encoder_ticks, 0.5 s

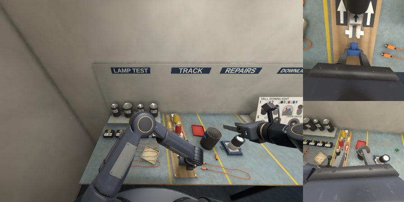R joints 8 -25 -21 116 12 44 124, 360 -383 382, 72 15 -67, 20 -98 0, 55. L joints -38 76 32 89 110 -57 106, 315 -213 46, 19 -1 -98, -3 -100 0, 35. Torso joints 529. Base. Camera 57 -2 774, 78 0 -63, 0 -100 0
2137,1763,1810,3370,2179,2549,3458,55,1616,2911,2412,3062,3299,1400,3256,35,529,0,0,2048

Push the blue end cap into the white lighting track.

2136,1763,1810,3370,2180,2549,3457,55,1619,2927,2407,3045,3303,1402,3260,0,529,0,0,2048
